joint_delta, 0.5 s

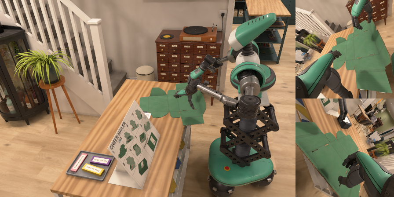R joints 57 25 -56 134 33 -109 42, 380 -10 937, 3 -17 -99, 86 50 -5, 36, tips 15 21 124, 21 72 125, 4 72 125, -12 73 122, -27 75 109. L joints 68 93 -58 128 101 -54 -16, 412 257 952, 0 0 -100, -66 75 0, 96, tips 15 34 109, 21 -126 110, 4 -128 111, -13 -128 107, -30 -123 86. Torso joints 221. Base. Camera 248 1603 1884, 25 -80 -55, -96 -26 -6

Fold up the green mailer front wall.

R657422230526433436888501t500500500i500500500m500500500r500500500l500500500 L500499500500499500500500t500500500i500499500m500500500r500500500l500500500 B500500500
